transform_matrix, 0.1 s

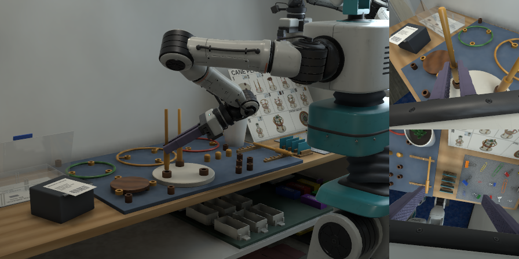R 435 -220 304, 0 0 -100, 0 -100 0, 128. L 428 359 117, 56 65 -51, 76 -65 0, 16. Base. Camera -727 1308 552, 72 -65 -25, -67 -74 0
right matrix: 1.000 0.000 0.001 0.435 0.000 -1.000 0.001 -0.220 0.001 -0.001 -1.000 0.304; gripper: 0.128
left matrix: 0.329 0.758 0.562 0.428 0.384 -0.652 0.654 0.359 0.863 0.001 -0.506 0.117; gripper: 0.016
base: 0.000 0.000 0.000

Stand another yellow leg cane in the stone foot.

right matrix: 1.000 0.000 0.000 0.435 0.000 -1.000 0.001 -0.220 0.000 -0.001 -1.000 0.304
left matrix: 0.338 0.758 0.558 0.428 0.383 -0.652 0.654 0.358 0.860 -0.008 -0.511 0.109; gripper: 0.000
